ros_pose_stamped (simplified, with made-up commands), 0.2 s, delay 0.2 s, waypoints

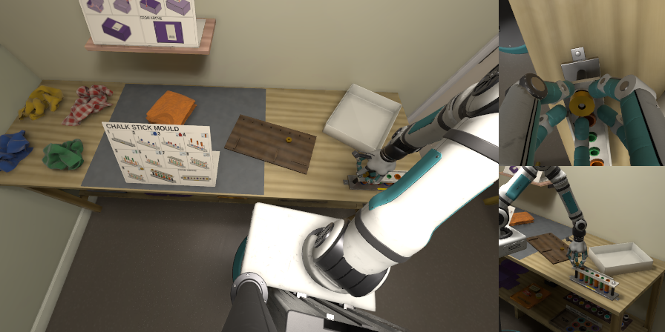R 442 -210 117, 0 0 -100, 57 -83 0, 37, tips 0 -27 147, 25 -8 146, 16 22 147, -16 22 147, -25 -8 147. Base. Head 12 64. Camera 3 198 895, 43 9 -90, 21 -98 0
pose: {position: {x: 0.4418, y: -0.2099, z: 0.1171}, orientation: {x: -0.955, y: -0.296, z: 0.000, w: 0.001}}
gripper: {position: 0.0375}
thumb: {thumb_x: 0.0000, thumb_y: -0.0269, thumb_z: 0.1469}
index: {index_x: 0.0249, index_y: -0.0084, index_z: 0.1463}
middle: {middle_x: 0.0157, middle_y: 0.0217, middle_z: 0.1467}
ring: {ring_x: -0.0155, ring_y: 0.0215, ring_z: 0.1470}
little: {little_x: -0.0253, little_y: -0.0083, little_z: 0.1468}
base: {forward: 0.0000, left: 0.0000, turn_left: 0.000}
head: {pan: 0.208, tilt: 1.118}

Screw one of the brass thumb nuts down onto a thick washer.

pose: {position: {x: 0.4419, y: -0.2102, z: 0.1171}, orientation: {x: -0.744, y: -0.668, z: 0.001, w: 0.001}}
gripper: {position: 0.0380}
thumb: {thumb_x: 0.0000, thumb_y: -0.0273, thumb_z: 0.1469}
index: {index_x: 0.0248, index_y: -0.0083, index_z: 0.1463}
middle: {middle_x: 0.0159, middle_y: 0.0217, middle_z: 0.1467}
ring: {ring_x: -0.0162, ring_y: 0.0218, ring_z: 0.1470}
little: {little_x: -0.0256, little_y: -0.0090, little_z: 0.1469}
base: {forward: 0.0000, left: -0.0003, turn_left: 0.000}
head: {pan: 0.207, tilt: 1.118}
